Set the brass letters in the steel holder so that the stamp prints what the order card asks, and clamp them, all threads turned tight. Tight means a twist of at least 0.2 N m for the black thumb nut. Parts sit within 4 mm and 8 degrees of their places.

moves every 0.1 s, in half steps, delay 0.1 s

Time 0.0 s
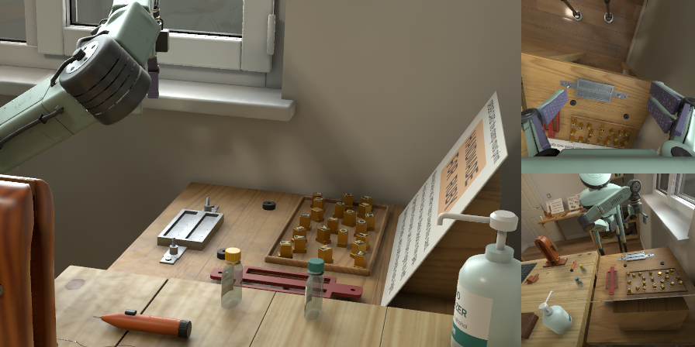C518 R450590624500600500499500600120e449560539

hold
B502503500
B508510500
B515520500
B522529500
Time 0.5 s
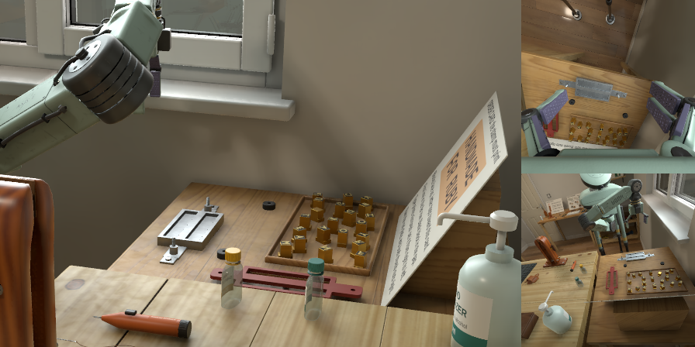C518 R451589626500600500499500600120e450560540

B525534499
B526534499
B522530499
B516521500
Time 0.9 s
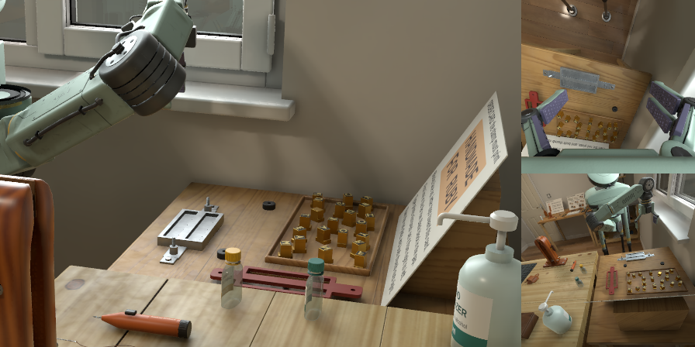C518 R462590640500600500499500600120e460560553

B509511500
hold
hold
hold
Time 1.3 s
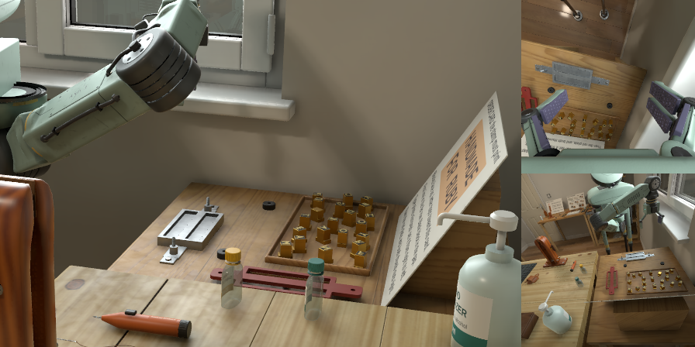C518 R465590644500600500499500600120e465560559

hold
hold
hold
R503500498
R525502491500502500500
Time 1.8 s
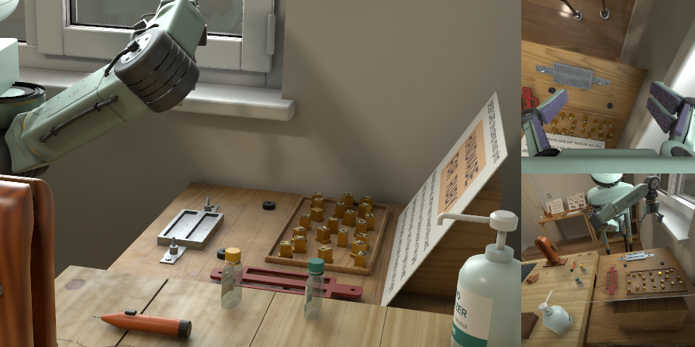C518 R465590643500600500499500600120e464560559

R555506482500506500500
R590510471500508500500
R614512463500510500500
R626514460500510500500e508524490
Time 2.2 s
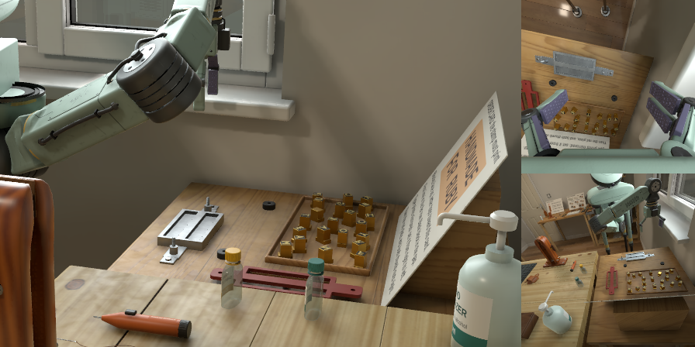C518 R478591639500600500503500600120e465564557

R631514456499512498500
R633512455499512498500
R631512456501512497500
R630514458501510497500
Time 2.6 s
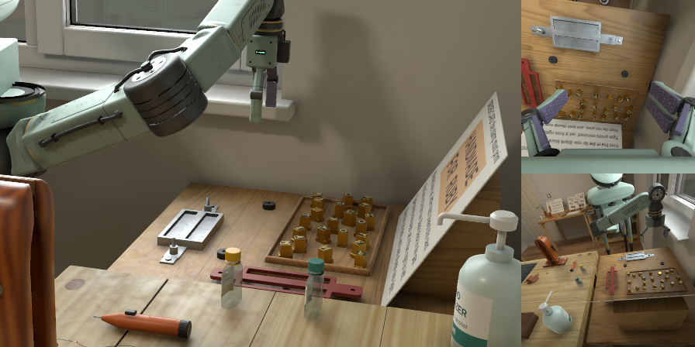C518 R505594630499600500512500599120e468569556

R631514456498512497500
R630512458498512497500
R624512461500510496500
R603510468501508497500
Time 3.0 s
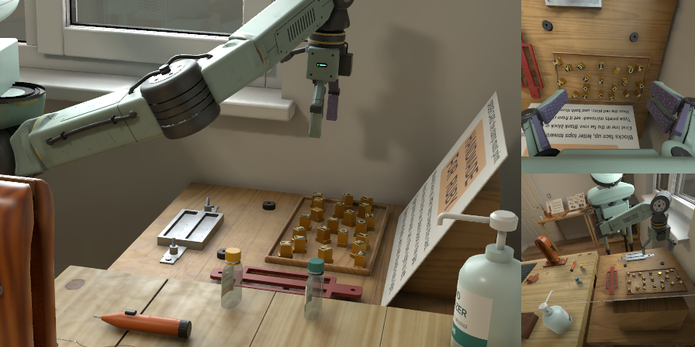C518 R532596621499600500520500598120e472571563

R575506476498506497500
R542502487498504497500
R514500496
hold
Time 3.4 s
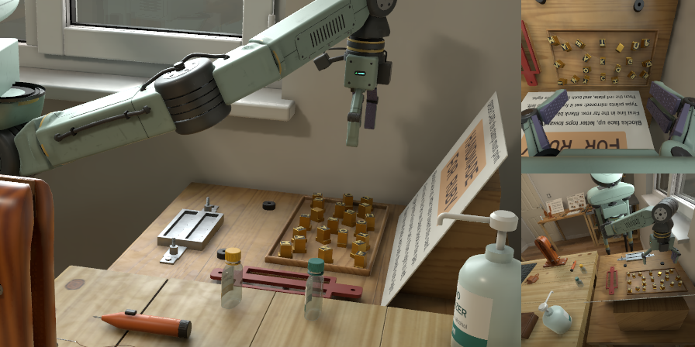C518 R545598617499600500523500597120e476572571

hold
hold
hold
R504510502502498499460
R509522504502494499460
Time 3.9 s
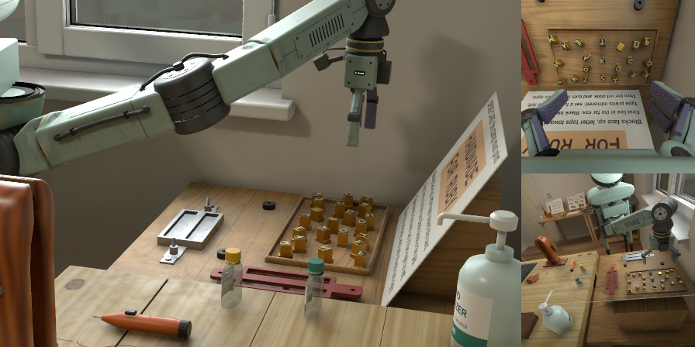C518 R545598617500600500523500597120e476572571

R513536506500490500460
R516546506500488500460
R519552507500486500460
R519554507500486500460
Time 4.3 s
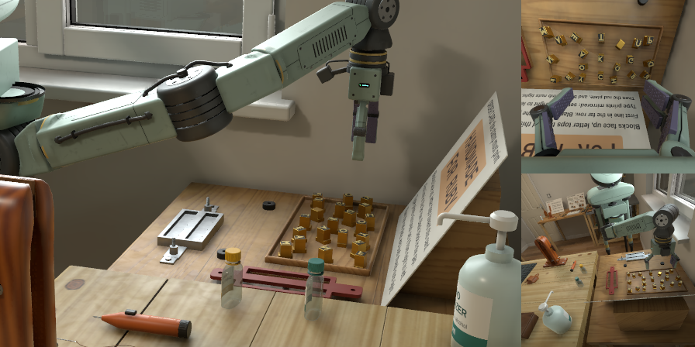C518 R547604618500600500518500598103e477576571

R519552507500486500460
R519550507500486500460
R519552507500488500460
R517550508500488500460
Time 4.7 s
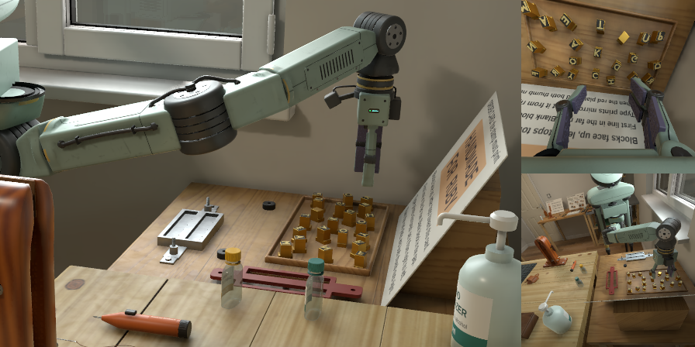C518 R551615619500600500507500600066e480581572

R513542506500490500467
R509530504502492499500
R506520501
R503514501499498498500
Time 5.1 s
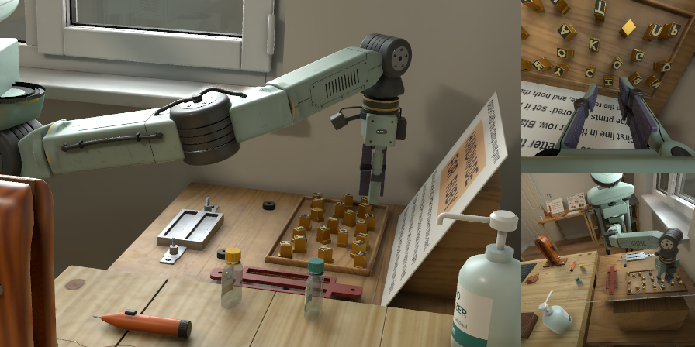C518 R554624621500600500500500600030e481586573

R500508500
R500504500500500500500
hold
hold
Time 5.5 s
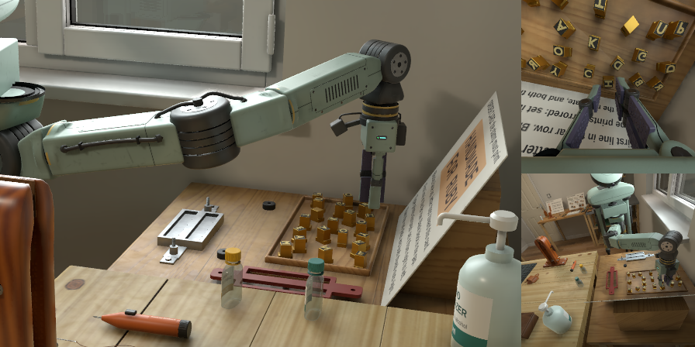C518 R555626621500600500499500600024e481587572

hold
R498510501
R497522502
R498532501
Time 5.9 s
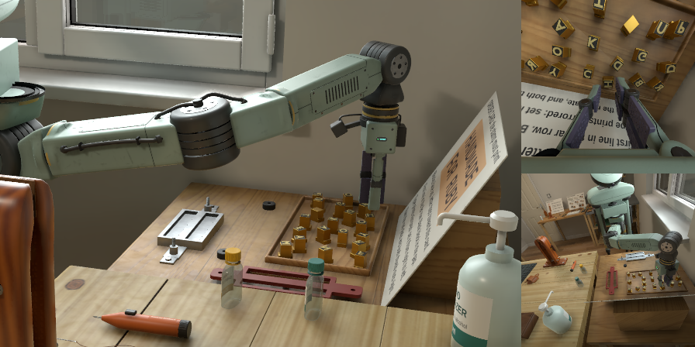C518 R555628621500600500499500600024e481587572

R498532501
R500524500
R500512500
hold
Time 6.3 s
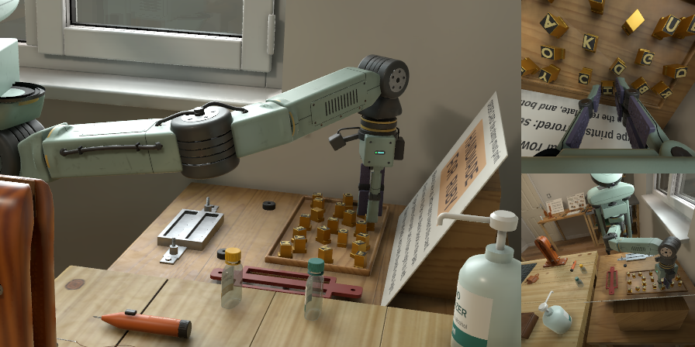C518 R554633621500600500499500600024e481590571

R500502500500500500491
hold
hold
hold
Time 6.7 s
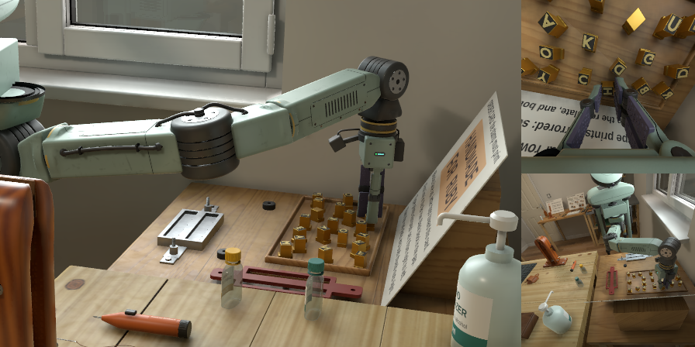C518 R554634621500600500499500600018e481590571

R500496500
R500484500
R500468500500500500496
R500454500
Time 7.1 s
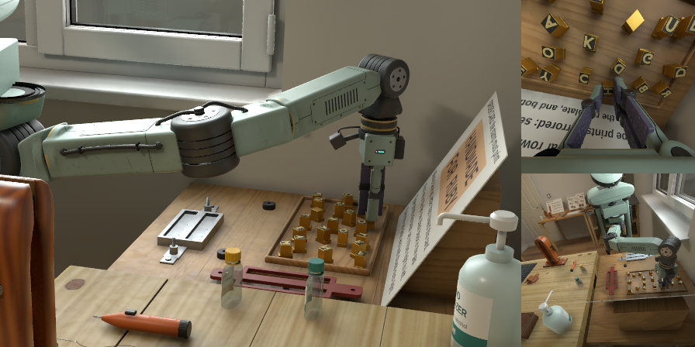C518 R554632621500600500499500600018e481590571

R494448499500502500500
R474458493500516500500
R449472483500536500500e471466447
R412484471500558500500e453464411
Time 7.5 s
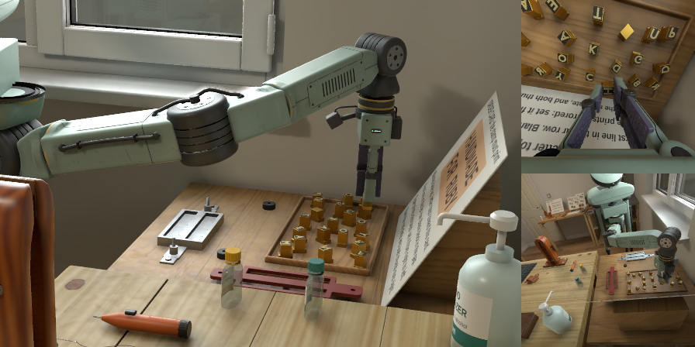C518 R551623620500600500507500600018e480585571

R388490462501572502500e440470396
R372492456501582502500
R370494457501586502500
R372496459500584504500
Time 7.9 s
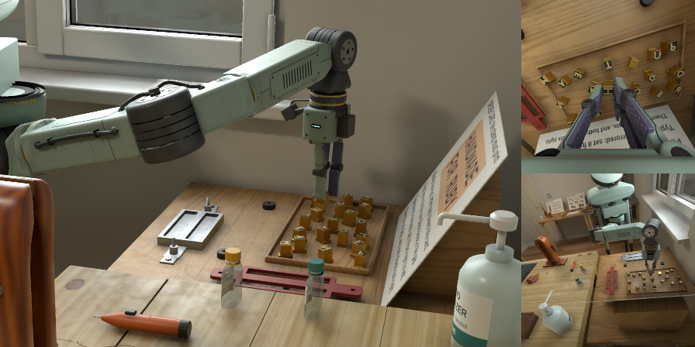C518 R528620612502600500555499583018e468578551

R372498459500584504500e419484421
R373500458502584503500e415490426
R373502458501584502500
R370502457501584502500
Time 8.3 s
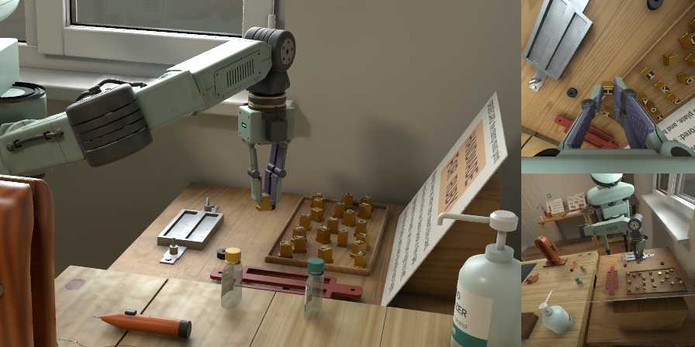C518 R502620604501600500592499538018e451575534

R374504459499584503500
R399510468500568504500e410486460
R426516476502550503500e437508469
R458516486501528502500
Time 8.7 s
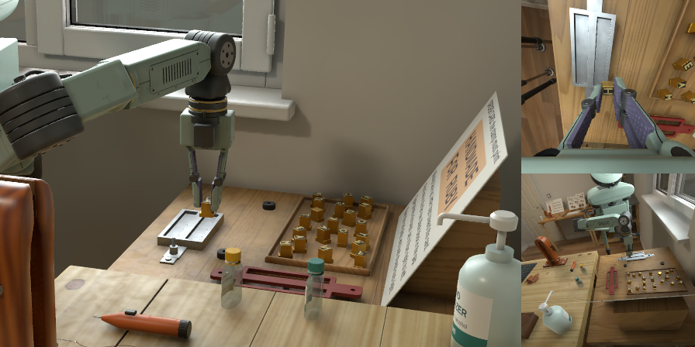C518 R479622596501600500599499487018e430570523

R485514495
R500508500
hold
hold
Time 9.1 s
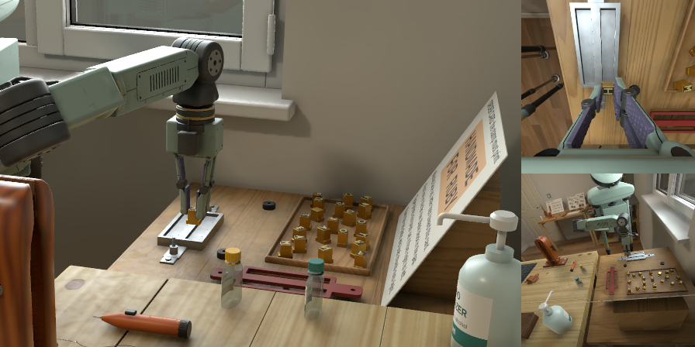C518 R476624595500600500598500479018e426571520

hold
R500510500
R498522501
R498528501
R500526500
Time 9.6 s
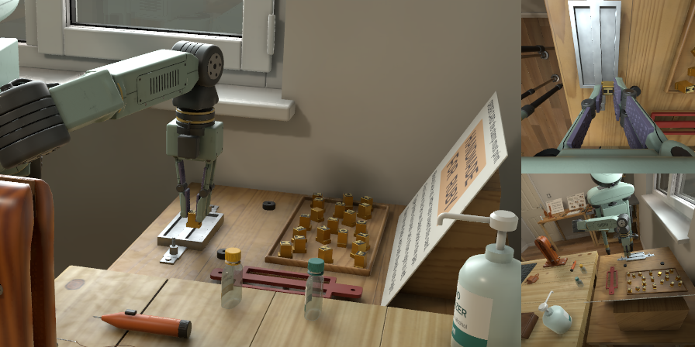C518 R476627595500600500598500479018e426572520

R500522500
R500518500
R499514498
R498508494
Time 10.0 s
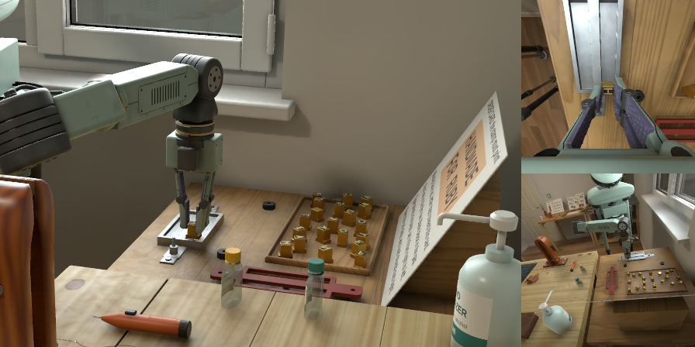C518 R476631595500600500598500479018e427574519

hold
hold
hold
R499500498500502500510
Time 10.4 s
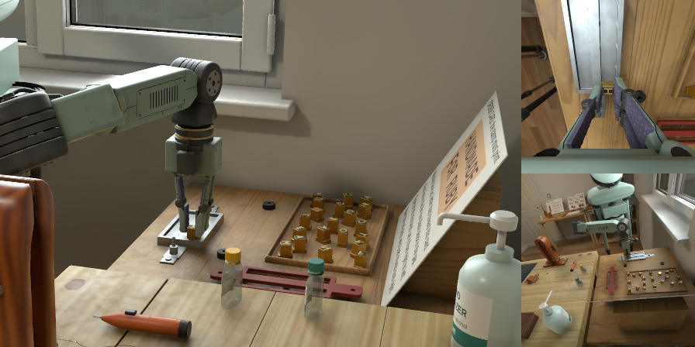C518 R475632595500600500598500479018e426575519

R501500497501502502506
hold
R501500502
R499496503
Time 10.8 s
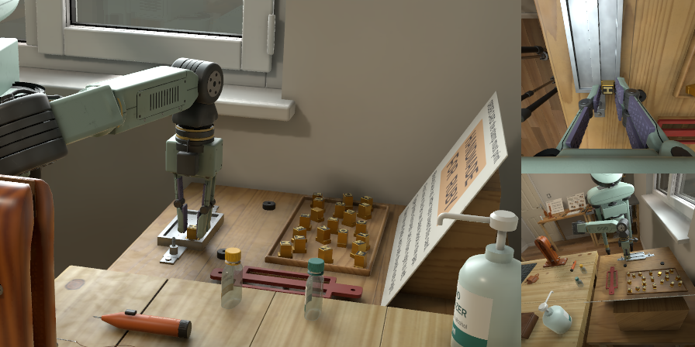C518 R476632594500600501598500478024e426575519

R500490500
R500484500
R500480500
R512476500500496500500
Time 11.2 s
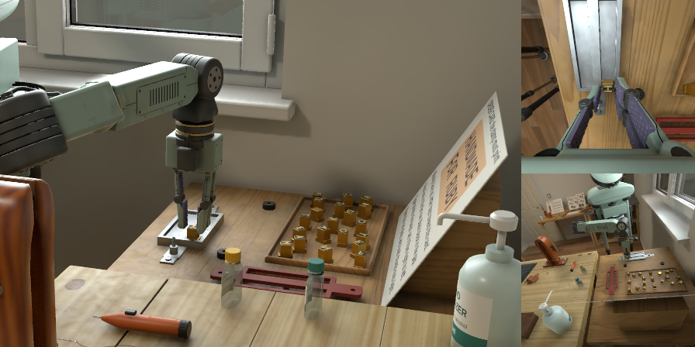C518 R475630595500600501598500478024e426574519

R534476497500492500500
R562478496500488500500
R588486493500484500500
R603492491499480498500
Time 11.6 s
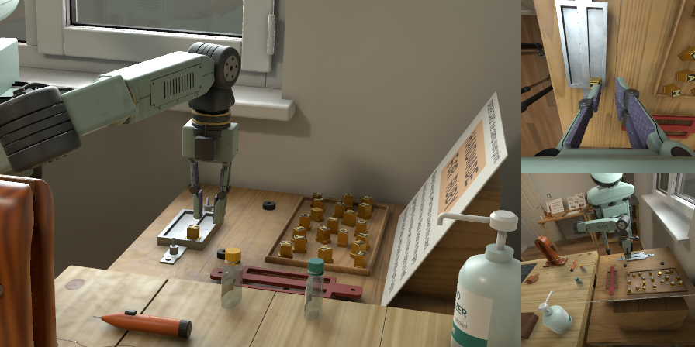C518 R484625594500600501599500484024e430574521

R611496491499478498500
R609498492499478498500
R612500493499478498500
R599506491499480498500
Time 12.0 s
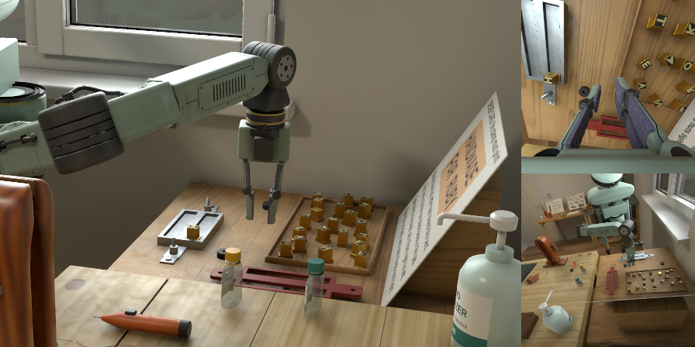C518 R507624592499600500600501499024e443576527

R578514493499484498500
R551518494499490498500
R522518498
R506512501
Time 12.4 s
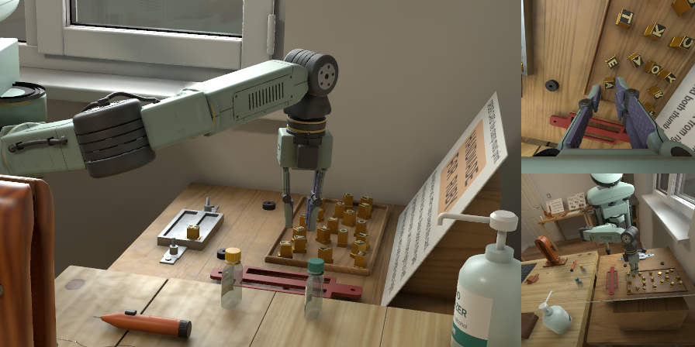C518 R521627591499600500600501509024e453579533

hold
hold
hold
R497510499
R498520501502498499500
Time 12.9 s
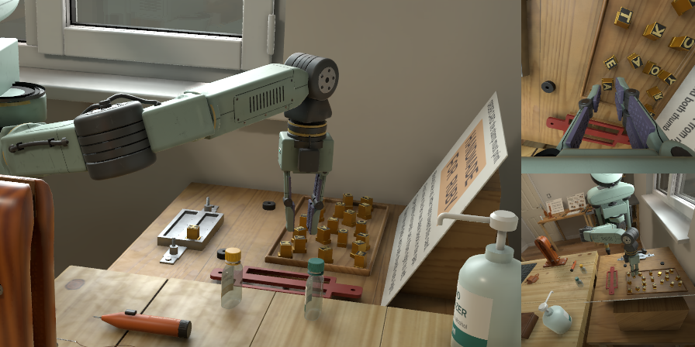C518 R521628591500600500600500509024e453580533

R498526501
R500524500
R500518500
R500510500
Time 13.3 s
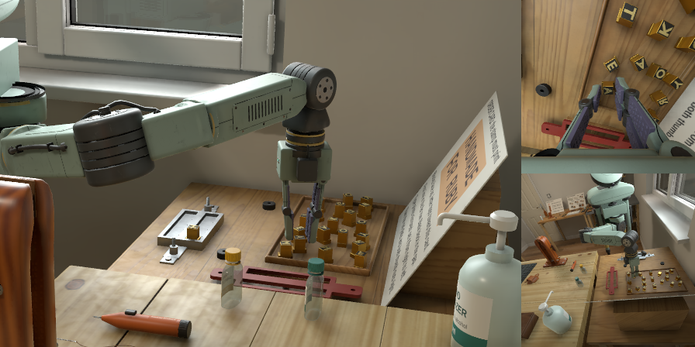C518 R521633591500600501599500510024e453582532

R500504500
R500502500
R500502500500500500491
hold
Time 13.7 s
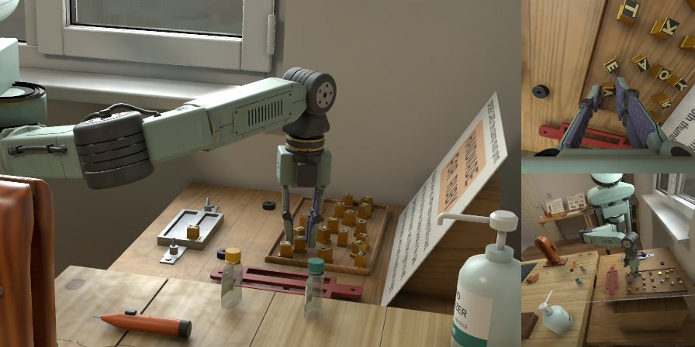C518 R521634591500600501599500510024e453583532

hold
hold
R500496500
R500484500500500500496
